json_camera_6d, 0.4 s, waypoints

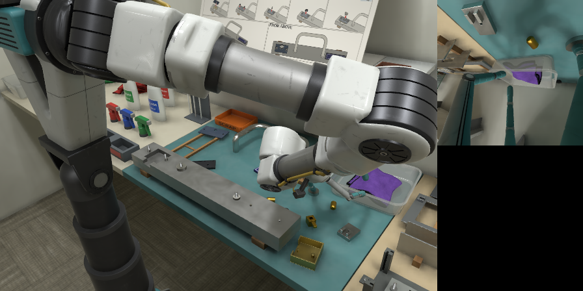R 370 111 908, 80 38 46, -9 -69 72, 109, tips 0 -18 199, 118 69 177, -25 14 200. Base. Camera 672, -8 -85 -52
{"arm": {"position": [0.370, 0.111, 0.908], "rotation": [-0.588, 0.618, 0.522, -0.086, -0.689, 0.719], "gripper": 0.109, "thumb": [0.000, -0.018, 0.199], "index": [0.118, 0.069, 0.177], "middle": [-0.025, 0.014, 0.200]}, "base": [0.000, 0.000, 0.000]}

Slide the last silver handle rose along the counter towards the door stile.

{"arm": {"position": [0.348, 0.128, 0.885], "rotation": [-0.578, 0.629, 0.520, -0.089, -0.682, 0.726], "gripper": 0.112, "thumb": [0.000, -0.018, 0.199], "index": [0.118, 0.072, 0.178], "middle": [-0.025, 0.014, 0.199]}, "base": [0.000, -0.001, 0.000]}
